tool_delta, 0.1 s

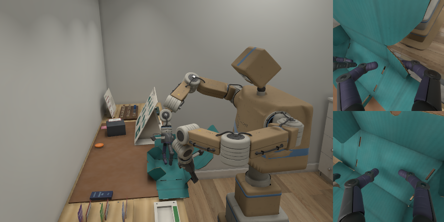R -10 657 1215, 3 92 -40, -38 38 85, 45, tips 0 -31 146, 0 31 146. L 84 646 1078, 14 83 55, 50 42 -76, 45, tips 0 32 131, 0 -30 130. Base. Camera 693, -1 30 95, 100 3 0

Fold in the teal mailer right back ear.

R498504508501500500527t500500500i500527502 L497473493500499510499t500499500i500499500 B500500500
